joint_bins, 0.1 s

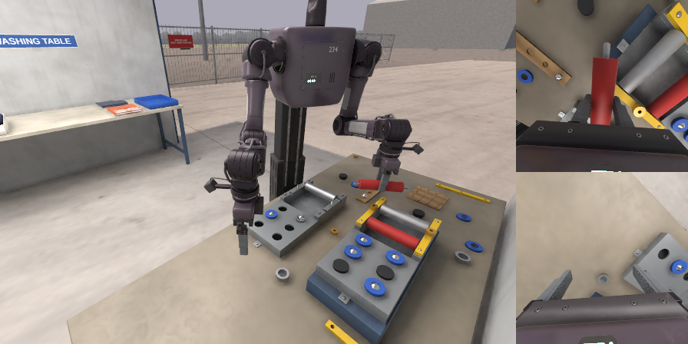R joints 14 8 17 91 13 -107 81, 490 -394 166, 0 0 -100, -93 38 0, 110. L joints -7 -3 -10 115 -14 -109 85, 396 135 162, 0 1 -100, 88 -48 -1, 37. Torso joints 915. Base. Camera 961 -511 619, -84 27 -48, 31 95 0

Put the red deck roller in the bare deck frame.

128 128 128 128 128 128 128 255 127 129 112 127 125 128 134 63 129 128 128 128
